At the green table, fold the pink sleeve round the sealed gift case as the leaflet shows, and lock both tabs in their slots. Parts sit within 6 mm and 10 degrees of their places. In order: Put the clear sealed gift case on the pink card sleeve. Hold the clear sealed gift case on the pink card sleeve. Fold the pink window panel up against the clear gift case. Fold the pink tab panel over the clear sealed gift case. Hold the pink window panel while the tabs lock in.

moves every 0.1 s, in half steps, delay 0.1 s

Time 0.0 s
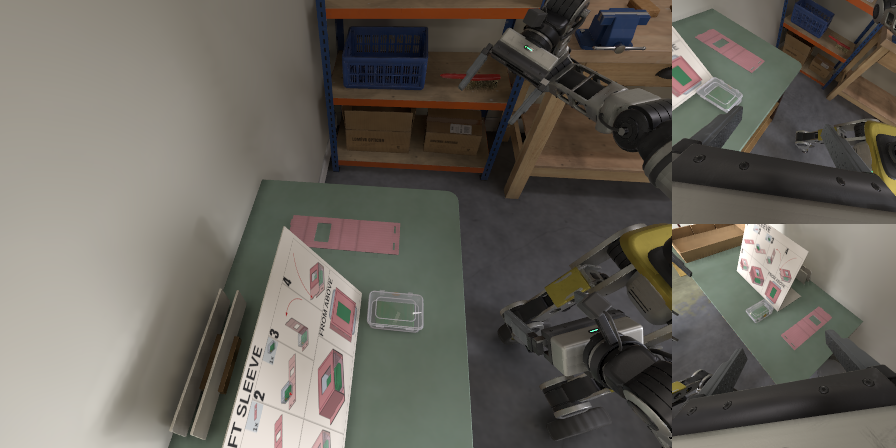C554 R568622409438564455427474563110e628644470 L577651314487562577597493522110e629663240

hold
B504500502
B516500506
B531500511
B545501516
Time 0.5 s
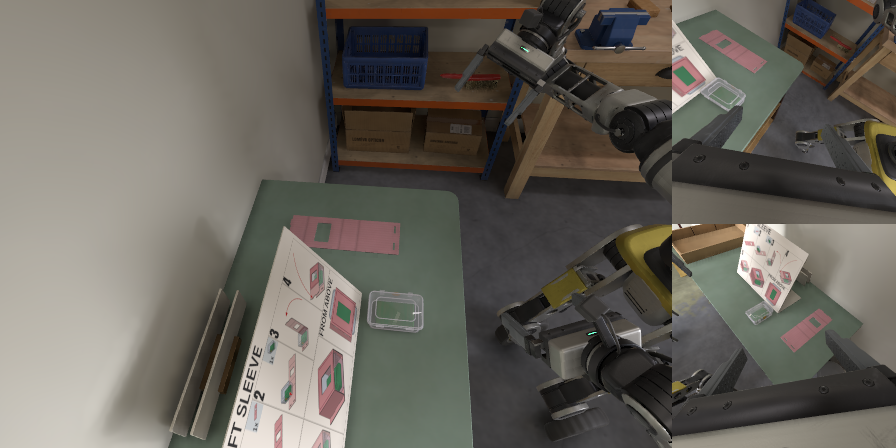C554 R562622406439564454426474562110e620644468 L571651311485562577597494524110e625663238

B554501520
B557501522
B555501521
R500500500 B549501519
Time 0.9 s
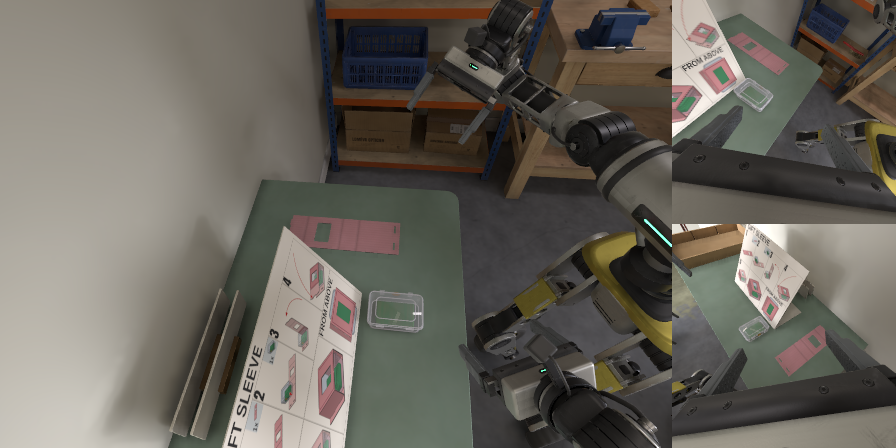C554 R535623392442564450422474557110e589644458 L550651298481562576595493530110e609663229

B539501515
B524500509
hold
hold
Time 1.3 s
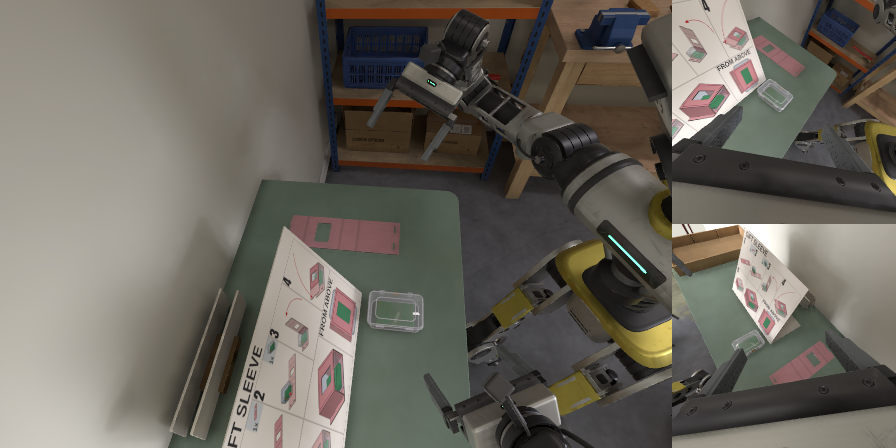C554 R521623385444565448420475555110e575644453 L540651292478562575594493533110e601663224

hold
hold
hold
hold
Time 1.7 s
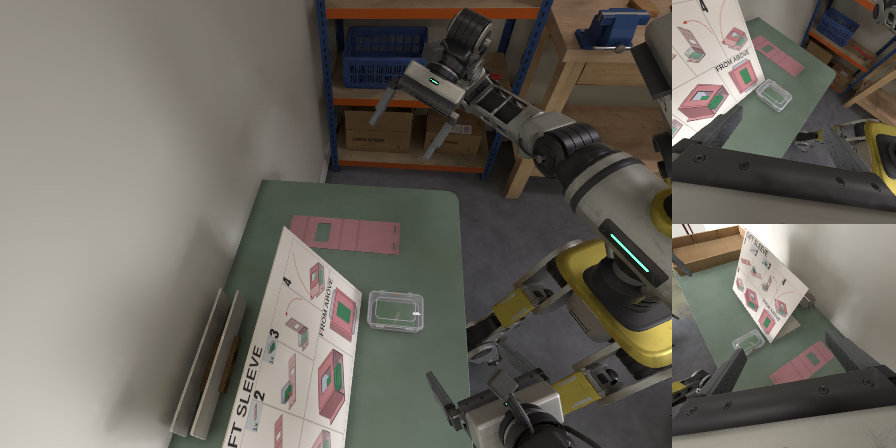C554 R523622386443564448421474555110e575644453 L541651292478562575594493533110e602663224

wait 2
R498504500500502498500
R496510501497504494500
R494516499496506491500
R490522500494508489500e495514495
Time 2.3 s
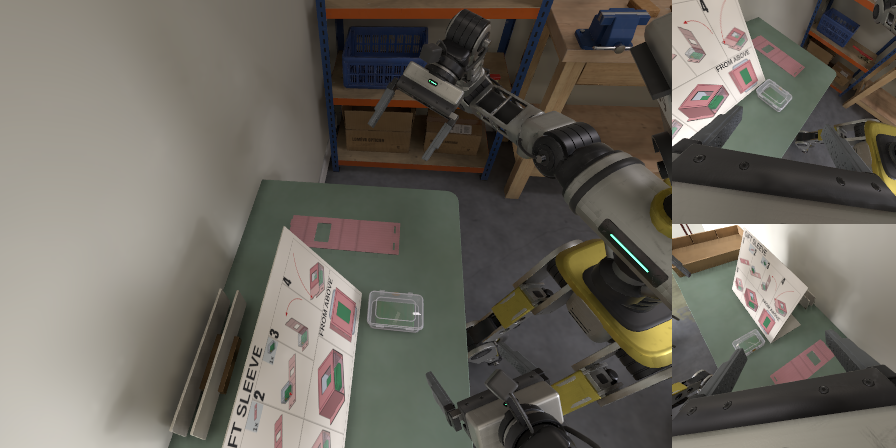C554 R522624386444565449421477557110e575644453 L541651292478562575594493533110e602663224

R487526498491512485500e490518492
R487532496490514482500e490520492
R487540494492516477500e490518492
R486546492491518475500e488526490
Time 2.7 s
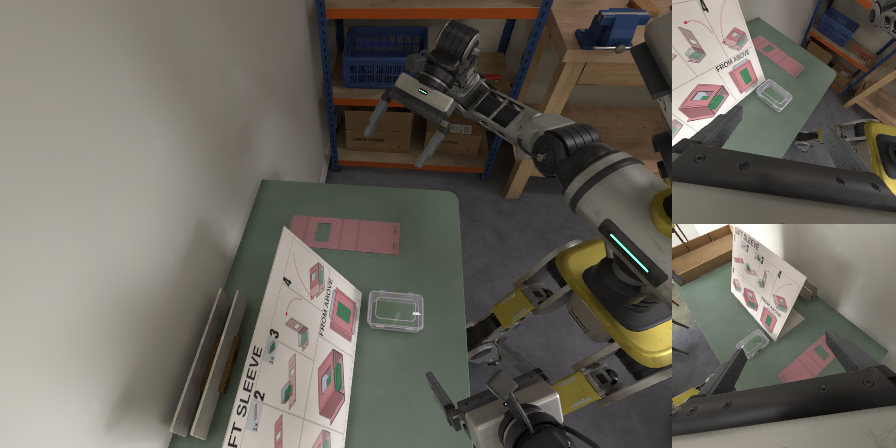C554 R519630385448569449425491565110e573648451 L541651292478562575594493533110e602663224

R486550489489518474500e485526485
R484554483488520472500e485528485
R488558478490520471500e480526479
R490562471492520469500e477528478
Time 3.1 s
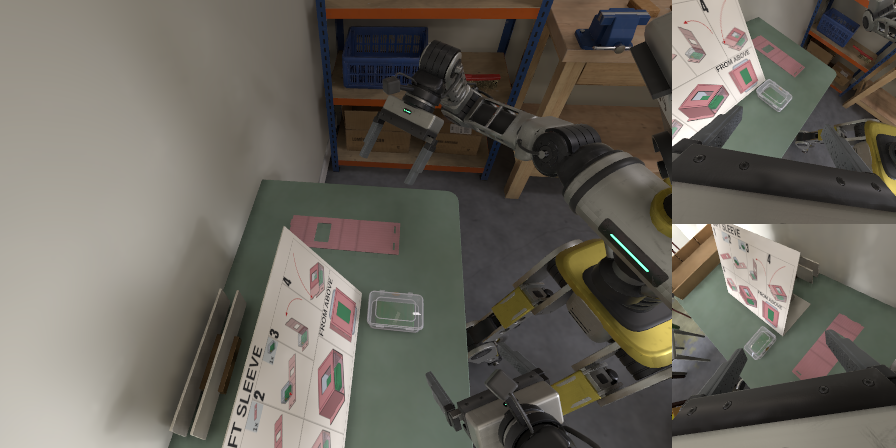C554 R516641382455575451435511575110e570654448 L541651292478562575594493533110e602663224

R492562467494520469500e475526476
R494562460496522468500e472526473
R499564455496522468500e472526469
R503564451498522470500e472524469
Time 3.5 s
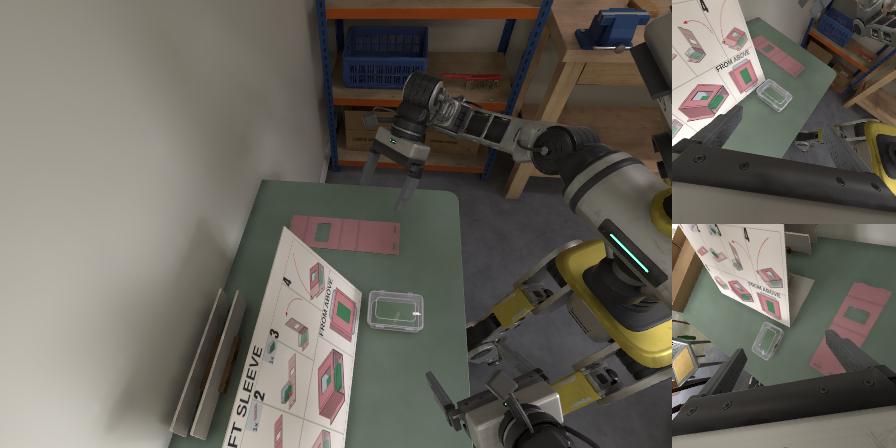C554 R515655374466582453452528583110e564660442 L541651292478562575594493533110e602663224

R506562446503520471500e467522466
R509558443505520475500
R513556442508518476500
R518554444510518480500e463508458
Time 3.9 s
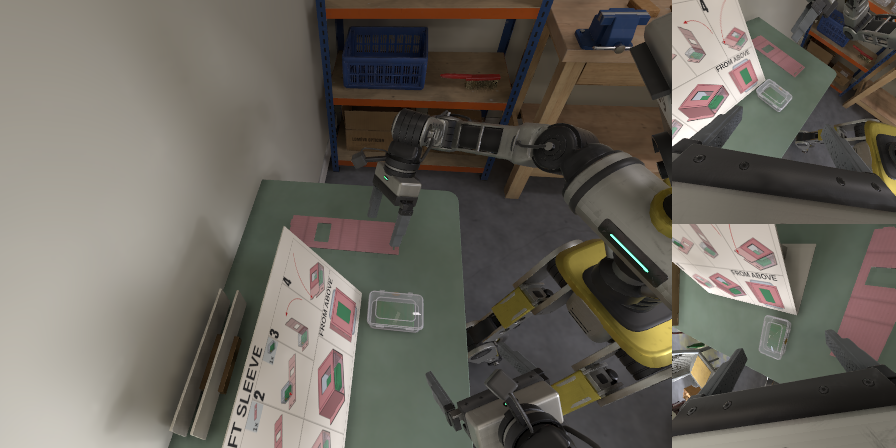C554 R516668362477589459473534590110e556664433 L541651292478562575594493533110e602663224

R520550445513518483500e464502460
R520546447513518485500e465500458
R521542451514516489500e467498457
R522540457515516493500e470496459
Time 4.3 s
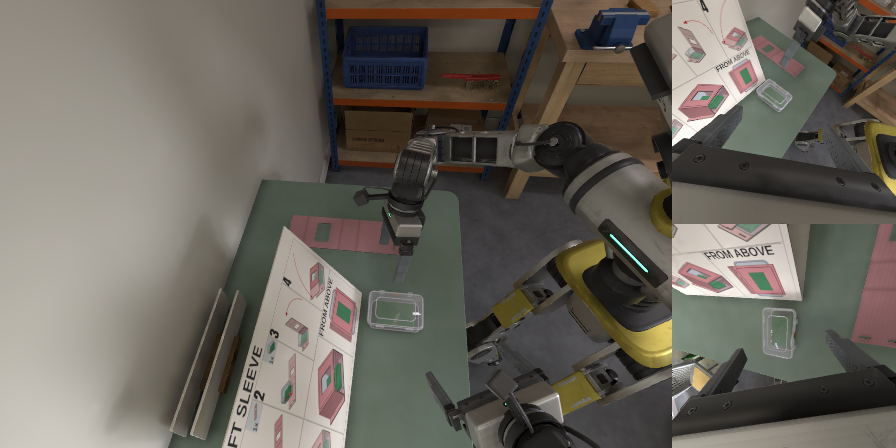C554 R520679351484594471489528596110e548664424 L541651292478562575594493533110e602663224

R521536461516516497500e470492459
R518532466516514501500e470488461
R517528472517514503500e472486463
R516526477515514505500e475484466
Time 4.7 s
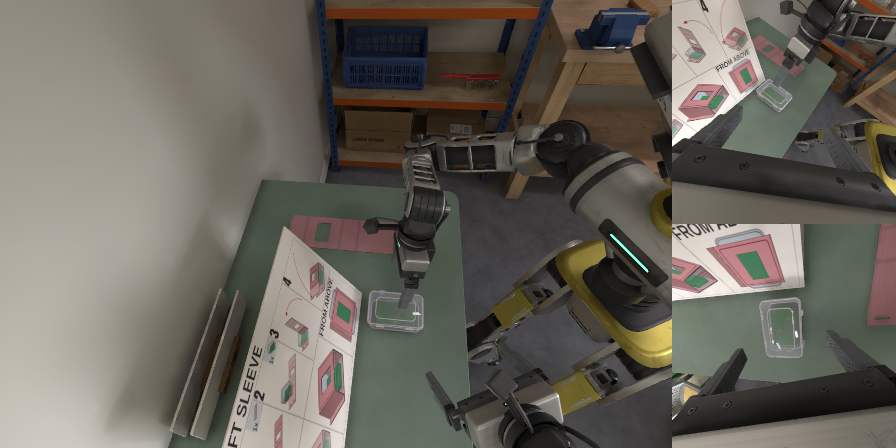C554 R524687343483597485501515599110e542662415 L541651292478562575594493533110e602663224

R513522481514512508500e480486469
R510518486512510508500e483488473
R508516488510508508500e485488476
R504514491510508508500e487490476
